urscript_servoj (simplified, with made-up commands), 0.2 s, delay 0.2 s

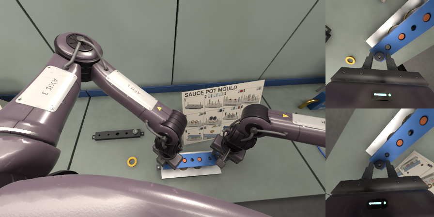R joints 89 50 -115 121 -68 -14 3, 353 -186 978, 0 0 -100, 41 91 0, 36. L joints 93 13 -119 121 -64 -12 -15, 286 32 976, 0 -1 -100, -48 -88 1, 36. Torso joints 882. Base. Camera 127 14 1583, 57 13 -81, 21 -98 0
right: servoj([1.5497, 0.8652, -2.0072, 2.1200, -1.1796, -0.2449, 0.0600])
right: rq_move(171)
left: servoj([1.6161, 0.2318, -2.0779, 2.1112, -1.1086, -0.2112, -0.2537])
left: rq_move(171)
set_torso([0.882])
set_base([0.000, 0.000, 0.0000])

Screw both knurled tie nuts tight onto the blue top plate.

right: servoj([1.6234, 0.8350, -2.1029, 2.1230, -1.1222, -0.2261, -0.8116])
left: servoj([1.5280, 0.2667, -2.0017, 2.0918, -1.2012, -0.2513, 0.5552])
set_torso([0.884])
